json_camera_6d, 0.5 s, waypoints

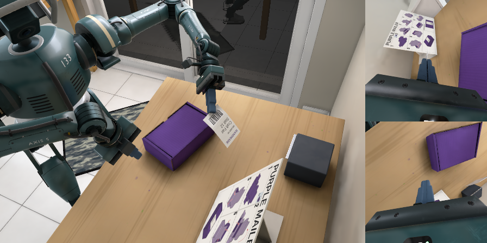R -127 89 852, 36 45 82, 61 -78 15, 0. L 86 -35 930, 2 94 -35, -34 34 88, 0. Base. Camera 852, -9 -66 -74
{"right": {"position": [-0.127, 0.089, 0.852], "rotation": [-0.703, -0.446, 0.554, 0.612, -0.776, 0.152], "gripper": 0.000}, "left": {"position": [0.086, -0.035, 0.930], "rotation": [-0.938, -0.100, -0.331, -0.345, 0.338, 0.876], "gripper": 0.000}, "base": [0.000, 0.000, 0.000]}

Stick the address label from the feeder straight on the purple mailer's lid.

{"right": {"position": [-0.127, 0.089, 0.852], "rotation": [-0.703, -0.446, 0.554, 0.612, -0.776, 0.152], "gripper": 0.000}, "left": {"position": [-0.040, -0.049, 0.968], "rotation": [-0.948, -0.164, -0.273, -0.312, 0.308, 0.899], "gripper": 0.000}, "base": [0.000, 0.000, 0.000]}
